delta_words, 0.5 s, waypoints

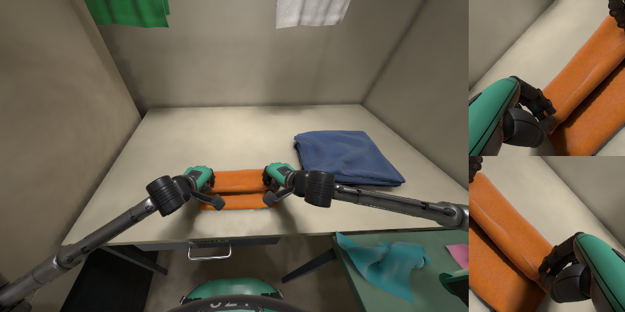R 121 458 300, -5 99 15, -33 -16 93, 0, tips 16 48 121, 21 60 126, 3 56 125, -13 53 122, -27 54 109. L -87 457 286, 4 99 15, -25 16 -96, 0, tips 18 -48 121, 23 -62 126, 4 -57 124, -13 -53 122, -28 -55 109. Base. Head -3 41. Camera 1344, 0 72 69, 100 0 0

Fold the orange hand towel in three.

R right 1 down 1 away 1t503520489i499480492m501493497r500500500l500500500 L left 1 away 1t501480489i498520492m501507497r500500500l500500500
